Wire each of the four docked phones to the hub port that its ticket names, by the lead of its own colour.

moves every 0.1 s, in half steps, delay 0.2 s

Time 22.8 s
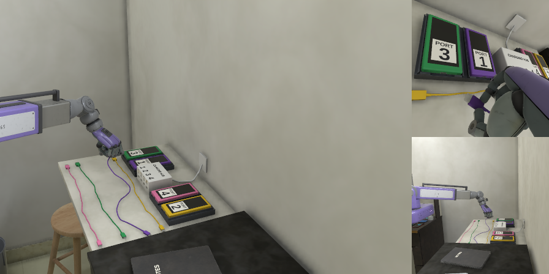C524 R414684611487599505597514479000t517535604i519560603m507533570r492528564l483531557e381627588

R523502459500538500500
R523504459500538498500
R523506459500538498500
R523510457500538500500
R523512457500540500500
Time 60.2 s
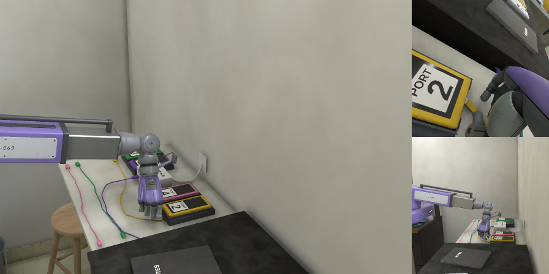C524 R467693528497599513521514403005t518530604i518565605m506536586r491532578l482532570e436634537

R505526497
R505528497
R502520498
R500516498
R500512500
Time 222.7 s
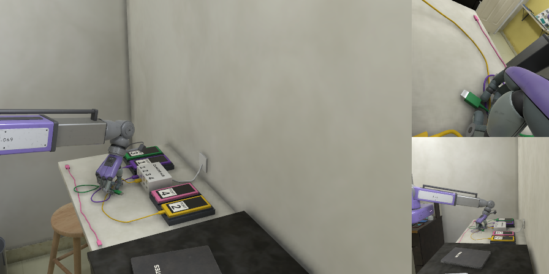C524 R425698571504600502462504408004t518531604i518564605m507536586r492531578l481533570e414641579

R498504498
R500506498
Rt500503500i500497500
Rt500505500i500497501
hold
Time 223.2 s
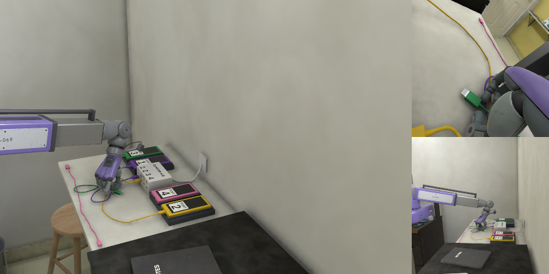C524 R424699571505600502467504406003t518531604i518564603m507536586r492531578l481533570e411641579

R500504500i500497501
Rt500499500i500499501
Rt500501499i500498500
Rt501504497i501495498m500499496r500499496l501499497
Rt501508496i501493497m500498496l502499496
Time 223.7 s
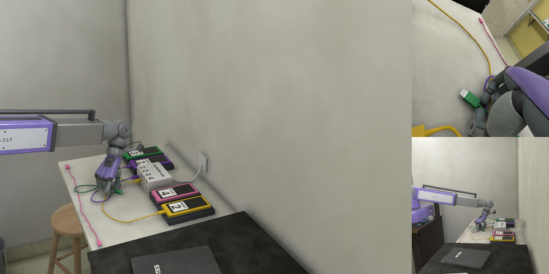C524 R424699571505600502467504406000t518536604i519559603m507536586r492531578l481533570e411641579

Ri501493497m500498496r500499496
Rt500506498i501495498m500498496r500499496l502500496
Rt500506498i501495498m500498496r500499496l501499496
Rm500499496r500499496
Rt501506497i501494497m500499496r500499496l501499496
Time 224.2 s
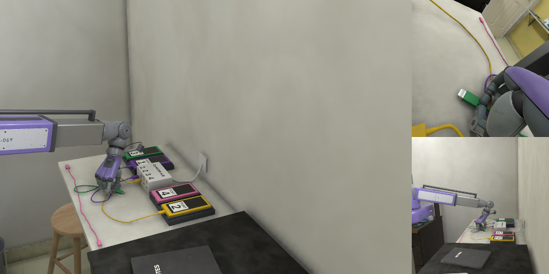C524 R424699571505600502467504406000t518540602i520555602m507533581r492530573l483532565e411642579

Rt501506497m500499496r500499496l501500496
R501502496m500499496r500499496
Rm500499496r500499496l500500497
hold
Rt500507497i501494497m500500497r500500497
hold
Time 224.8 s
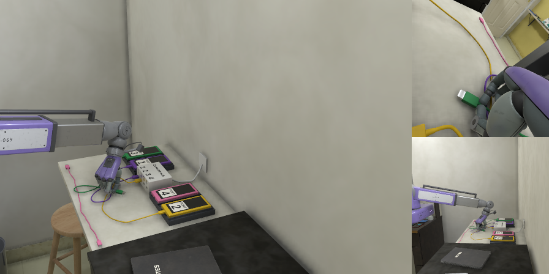C524 R424699571505600502467504406000t518540602i520555602m507531573r492528566l483531558e411642579

hold
R500492498t501507497m500501498r499501498
R500484498
R502476498500496500500
R504474501500488500500
R510474502502478498500
R514476500505470497500
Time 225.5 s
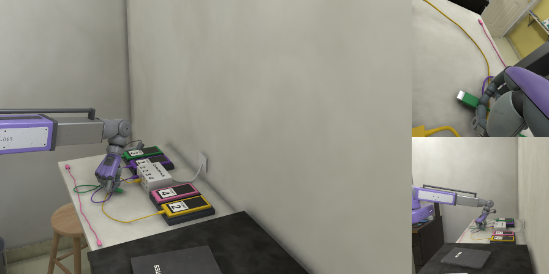C524 R425697571505600502467504406000t518541603i519555603m507533570r492529565l483531557e411640579

R519484497505464497500
R523492498507462497500
R523498498507462497500
R523502496507462497500
R523504494507462497500
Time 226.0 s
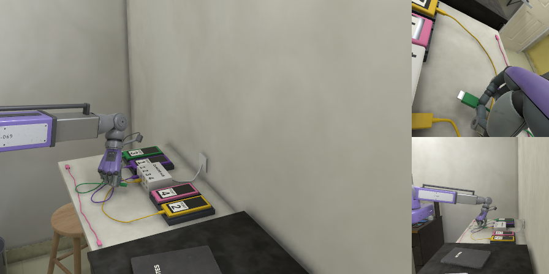C524 R429692572505600507493507400000t518541603i519555603m507533570r492529565l483531557e408635577

R525504494507462497500
R523504496507464497500
R523504498505470497500
R524504502504480499500
R521506505
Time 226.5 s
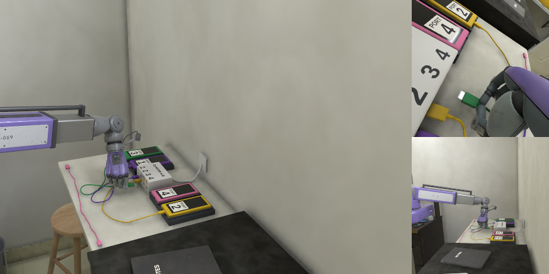C524 R435693572503599514527513404000t518541603i519555603m507533570r492529565l483531557e406635572

R514504504
R506500501500500498500
hold
hold
hold
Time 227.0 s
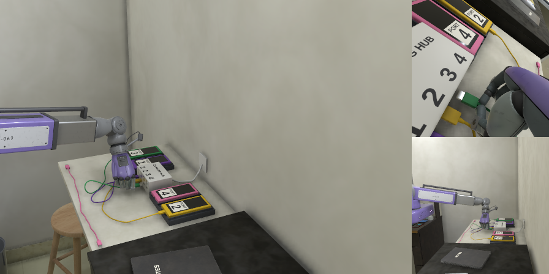C524 R439695573502599516535514407000t518541603i519555603m507533570r492529565l483531557e408636571

hold
R502500498507500497500
R504500501511502494500
R504500501509502493500
hold
hold
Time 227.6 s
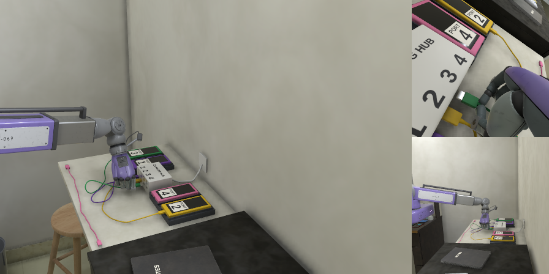C524 R440695573505598520535517408000t518541603i519555603m507533570r492529565l483531557e407636570

hold
R502498498
R504498499
R504498499
R504498499
hold
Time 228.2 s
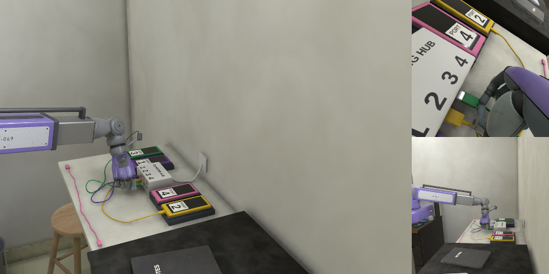C524 R440695574507598521535517408000t518541603i519555603m507533570r492529565l483531557e407636569

R502498498
R502498500
R504498501
hold
R502500498
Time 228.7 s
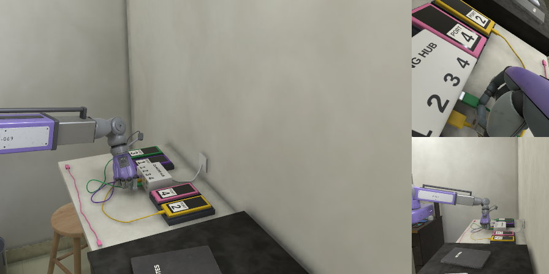C524 R441695574507598521535517408000t517541603i519555603m507533570r492529565l483531557e408636570

R502500498
hold
hold
R504498501
R506498503502500500500
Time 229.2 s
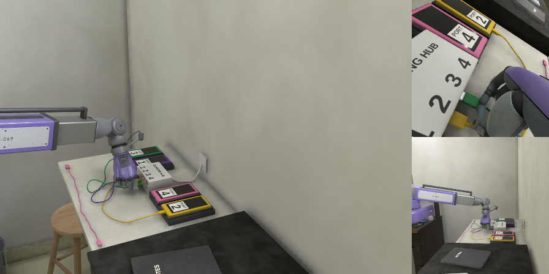C524 R441695574507598521535517408000t517541603i519555603m507533570r492529565l483531557e408636570

R508500503504500501500
R508500503
R508500503504500503500
R510500504
hold
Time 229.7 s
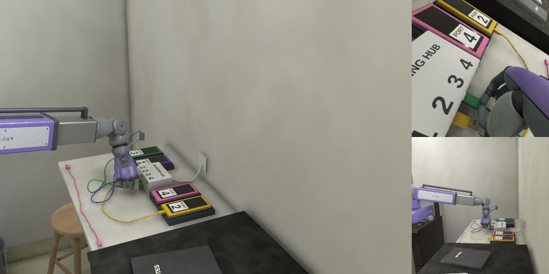C524 R442695575507597523535519408000t517541603i519555603m507533570r492529565l483531557e409636570

R506498503502498500500
R506498503
hold
hold
R508500503
R512500504
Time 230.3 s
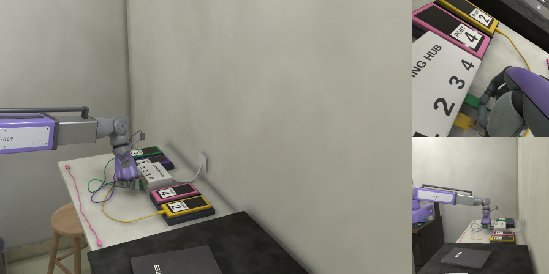C524 R443695575506597524535521409000t516541603i519555603m507533570r492529565l483531557e410636569

R511500506502498500500
R511500506
R511500506504500503500
R513500506
hold
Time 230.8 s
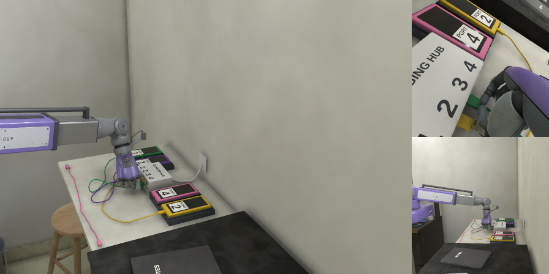C524 R443695575505597525535522409000t516541603i519555603m507533570r492529565l483531557e410636569

hold
R504500503500498500500t503506497m500500501l500500501
R498500500t502501499i500499499m500500503r500500503l500501504
R498502500t502495502i499505501m500502509r500502510l500501511
Rt501493502i499507502m500502510r500501508l500501508
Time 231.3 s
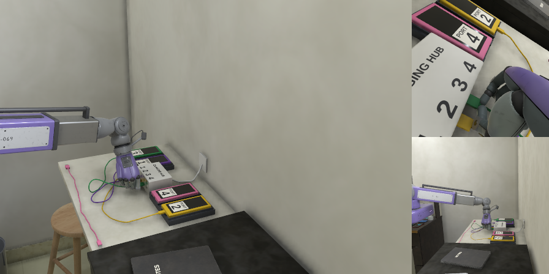C524 R443695575505596526535523409000t516541603i519555603m507533570r492529565l483531557e411635569

R500500500t501492502i499507502r500501505
R500496498t501493502i499505502r500501503l500501502
R496478497t502494501i500501501m499501503r500501503l500501503
R493460493m499501503
R487448480500508500500t501500500i500499500r499501503l500500504
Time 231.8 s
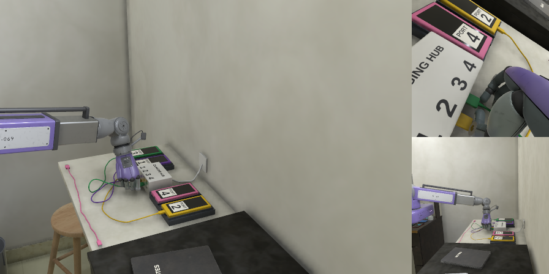C524 R443695575505596526535523409000t516533604i518563605m507535581r492530575l482532566e410635569

R484452461500518502500t500499499i500502500m500501503l500500503
R484466445498528502500t499498499i499504500m500501503l500500502
R484484433495536503500
R483494428497540504500m500501502
R483494426497542504500r500500499l500500501
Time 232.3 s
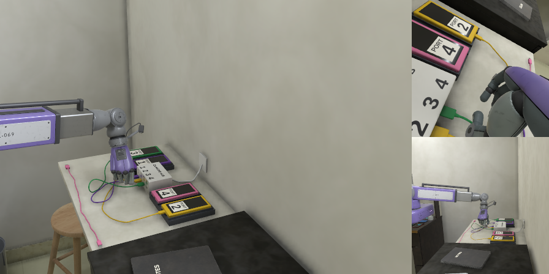C524 R440684567508597525522522405005t518530604i518565605m506536585r491531579l482532570e409627564

R484494425497542506500m500500501
R486494425497540506500
R485496427497540506500
R485494427497540506500
R483494428497540506500
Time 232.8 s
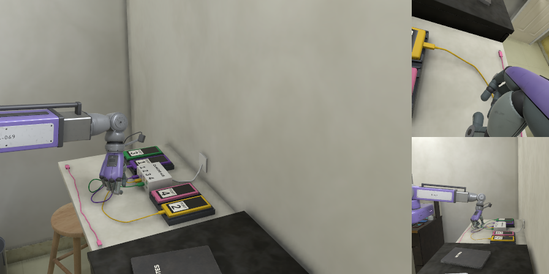C524 R436683548512597519486521403007t517529604i518566605m506536587r491532578l482532570e411625552

R483494426497540504500
R484496425497540504500
R486498425499540506500
R485500427499542506500
R485502427499540506500
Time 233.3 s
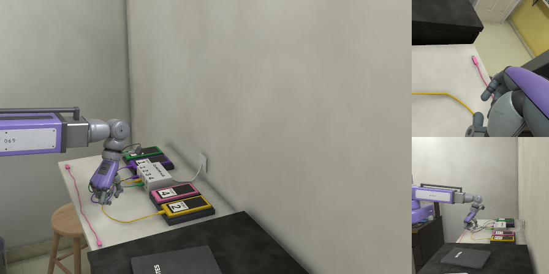C524 R432682530514598513452518414007t517529604i518566605m506536587r491532578l482532570e413624537

R485506427499540506500
R485512427501540506500
R485518429501540504500
R486520433499536504500
R490516446499528504500
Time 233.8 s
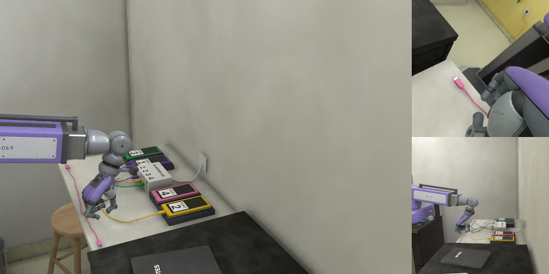C524 R428684511513599509424516437007t517529604i518566605m506536587r491532578l482532570e417626520

R492512460500520502500
R495506479500512500500
R497502491500504500500
hold
hold
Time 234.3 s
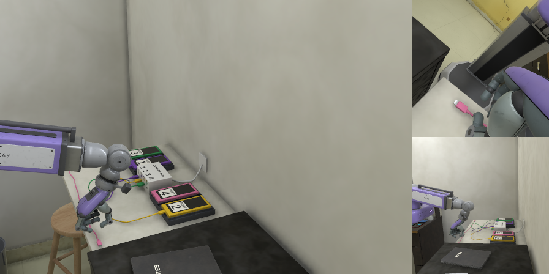C524 R426688501513599507413514453007t517529604i518566605m506536587r491532578l482532570e419629507

hold
R505514493t500501500i500499500
R510528485t500502500i500497499m500500499l501500500
R510538485t500501500i500499500m499500500
R506538489500498500500m499500500
R503532494m500500501
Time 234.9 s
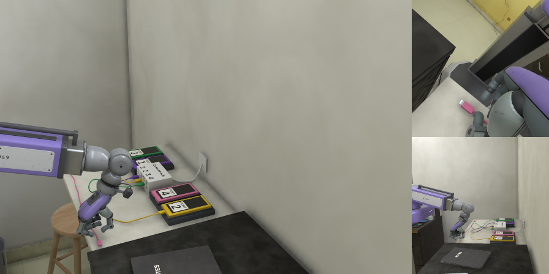C524 R428692499512599507413514453005t517530604i518565605m506536587r491532578l482532570e420631506

R500524498
R500516500
R500512498
R500512498
Rt501501500i500500502
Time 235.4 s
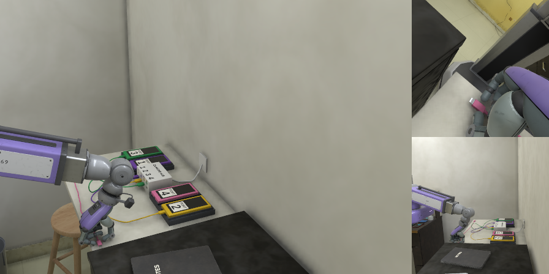C524 R428698498512599506413514452005t517530604i518564604m506536587r491532578l482532570e421637505

Rt500505500i500498502
R504508501i500498502
Rt500504500i500498502
Rt500503500i500498502
Rt500499500i499501503m500500499
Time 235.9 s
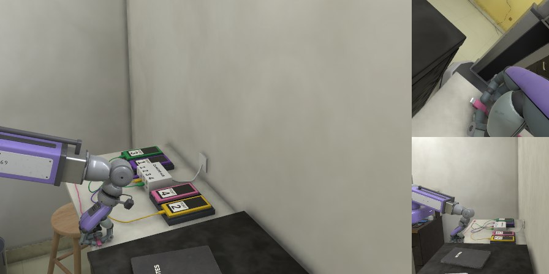C524 R428699498512599506413514452000t517534604i519560602m506536587r491532578l482532570e421638505

Rt501502498i500499501m500499497r500499497l500500499
Rt501505497i500497500m500498496r500499496l501499497
Rt501507496i501496499m500498496l502499496
Rt500506497i501494499m500498496r500499496l502500496
R502506500t500507497m500498496r500499496l502500496
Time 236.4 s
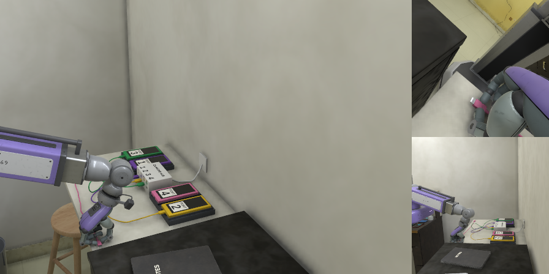C524 R428699498512599506413514452000t518536603i519558601m506535584r491531576l482531568e421638505

Rm500498496r500499496l501499496
Rm500499496r500499496l501499496
R502508500i501494498m500499496r500499496l501499496
Rm500499496r500499496
Rm500499496r500499496l500500498
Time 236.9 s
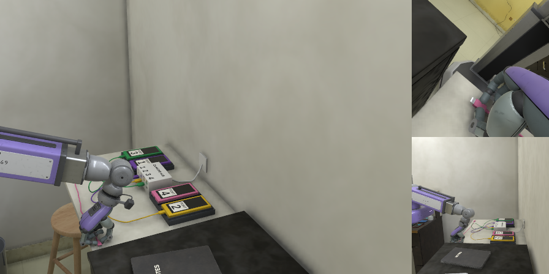C524 R428699498513599506413514452000t518537604i520558602m506533578r491529571l484530561e421638505

Rm501499496r500499496
hold
Rm500500497r500500496l500501499
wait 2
R502498500m500501498r500500497
R502488500
R501478504502498500500
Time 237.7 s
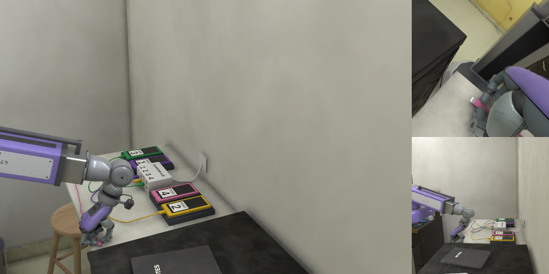C524 R428699498513599506413514452000t518537603i520558601m507532572r492528565l483531557e421638505

R503472509500494500500t501508496i501492496r500501498l501500500
R507466517500486498500
R512464526501478496500
R519470535503470496500
R526482543503466494500
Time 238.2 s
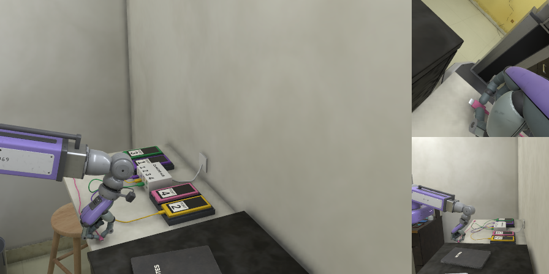C524 R429694500513599507415514450000t518537605i520557602m507532570r492529564l483531556e421634507

R529492545503462494500t500509494
R530494543505462495500
R528494543505462495500
R525496545505462495500
R523498544505460495500
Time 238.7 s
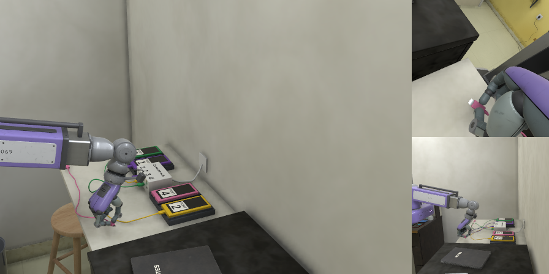C524 R435689511513598514435519426000t518536605i519556602m507532570r492529564l483531556e421630518

R523498544507460495500
R521496544507462495500
R519498544507462495500
R519498544507462497500
R517498543507462497500
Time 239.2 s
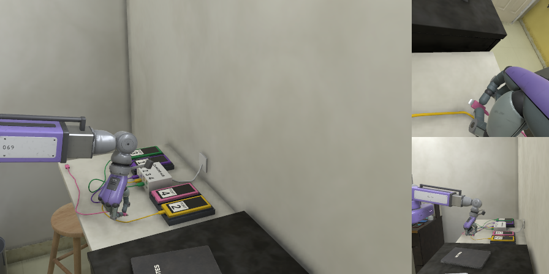C524 R442688523511597522465525410000t518536605i519556602m507532570r492529564l483531556e420628527

R520500542507462497500
R518500539507462497500t501510493i501494497
R518500539507460497500
R517500535506462499500
R517502533506462499500
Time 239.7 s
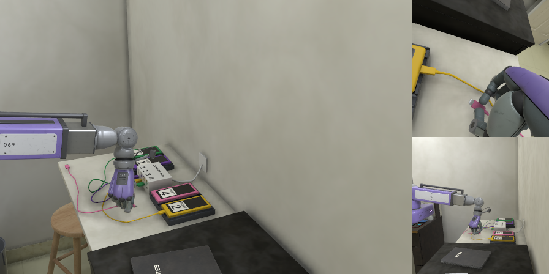C524 R446688533505595529494530405000t518536605i519556602m507532570r492529564l483531556e420628534

R517502533506462499500
R517502531508462499500
R518502529508464499500
R519504523506470499500
R521508522504478501500
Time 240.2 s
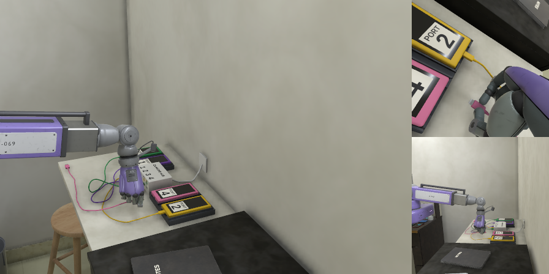C524 R450689544493594534530535411000t518536605i519556602m507532570r492529564l483531556e421628538

R523510518502488500500
R524510514
R515506506
hold
hold
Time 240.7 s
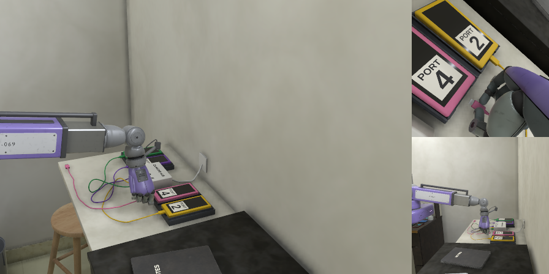C524 R456691550487593535544537418000t518536605i519556602m507532570r492529564l483531556e425630540

hold
hold
R502500498504500503500
R504500499505502505500
R506500499505502505500
R504500501
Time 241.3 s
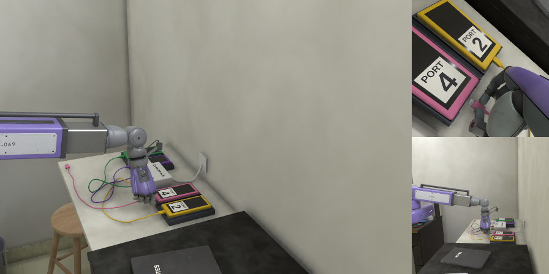C524 R456692550487593536544538418000t518536605i519556602m507532570r492529564l483531556e426630540

R502498500
R502498500
R502498500
R504498501
hold
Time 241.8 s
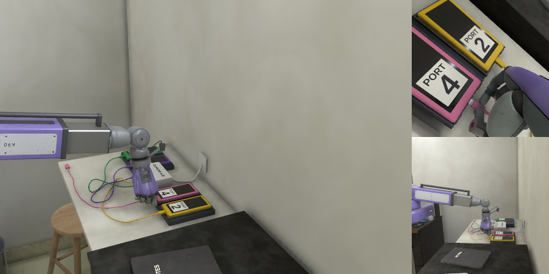C524 R458692551485591538542541419000t518536605i519556602m507532570r492529564l483531556e429630540

R504500501
hold
hold
hold
Rt500505497i500497499r500500499
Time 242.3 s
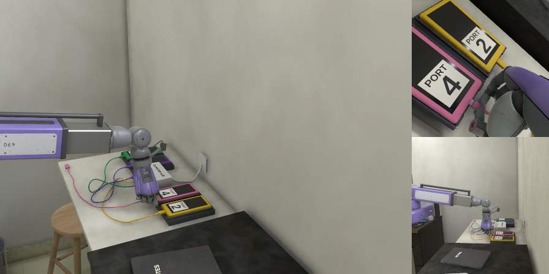C524 R458692551485591538542541419000t518537605i519557602m507532570r492529564l483531556e429631540

Rt499500500i500501500r500500501
Rt500499500r499500500
Rr500500499
Rt501498500i500501500r500500499
Ri500502501
Rt500495501i499505501m500500501r500500501l500500501
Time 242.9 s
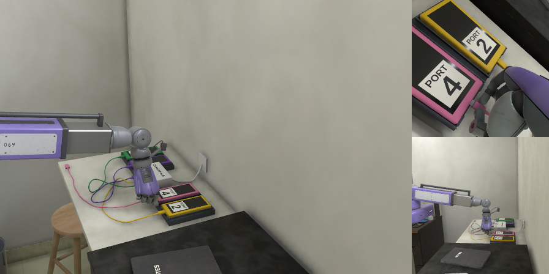C524 R459692551485591538542541419000t517536605i519557602m507533570r492529565l483531556e429631540

Rt500495500i499506502m500502505r500500503l499500505
Rt500497499m500501511r499502509l500499507
Ri499503501m500501507l499501507
Rm499502510r499501506l500501505
Rm499502507r500500505l500501503
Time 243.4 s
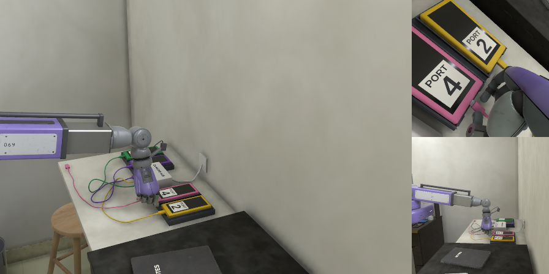C524 R459692551485591538542541419003t518530605i518563604m507534575r492529568l482530560e429631540

Rm499502507r500501504l500501506
Rm500501503l500501506
Rm500501502r500501502
hold
hold
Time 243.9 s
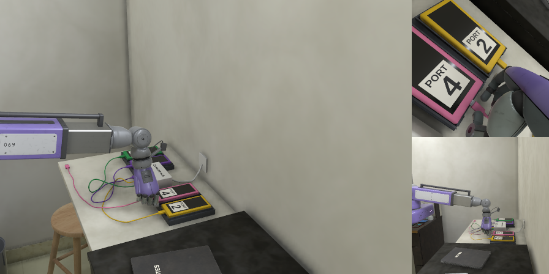C524 R459692551485591538542541419004t518531604i518565605m506535585r491531577l482532568e429631540

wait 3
R498498500488502496500
R496498499477504490500
R494498501471506489500
R494500501471506489500
R494500501471506489500
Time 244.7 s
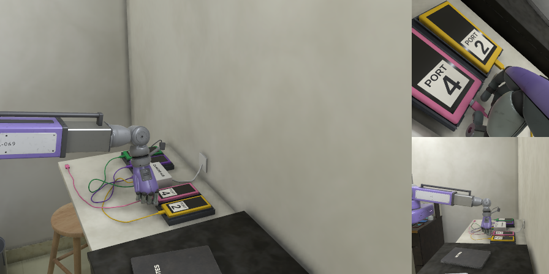C524 R458692551489595529542531415004t518531604i518565605m506536586r492531579l482532570e428631544

R494500501471506489500
R496500501471506491500
R496500501475504492500
R498500500485502496500
hold
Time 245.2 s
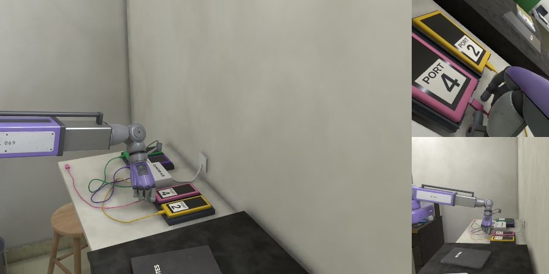C524 R457693551499600505539505408004t518531604i518565605m506536586r492531579l482532570e424635556

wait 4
R498500498
hold
hold
R498498498
hold
hold
R498502498503502494500
